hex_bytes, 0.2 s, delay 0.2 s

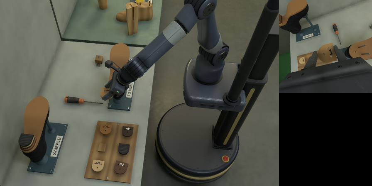R -143 1016 767, -60 80 6, 11 0 99, 57. Base. Camera 2067, 0 80 60, 100 0 0

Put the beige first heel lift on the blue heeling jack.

7B1A157E1800800800999800800800
